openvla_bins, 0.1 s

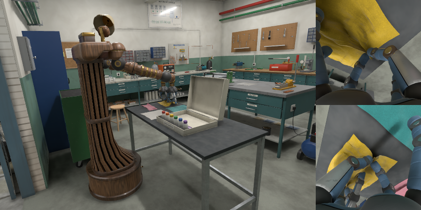R 174 -51 2241, 5 97 26, -96 11 -24, 0, tips 0 2 176, 116 0 177, 0 21 175, -116 0 176. L 78 -68 2413, 5 97 26, -93 14 -33, 0, tips 0 9 177, 124 0 172, 0 -10 177, -123 0 174. Base. Camera 590, -5 -97 -26

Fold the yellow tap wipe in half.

129 124 127 128 128 128 0 128 128 128 128 128 128 128 128 128 128 128 128 127 122 127 128 128 128 0 128 128 128 127 128 128 128 128 128 128 128 128 128 128 128
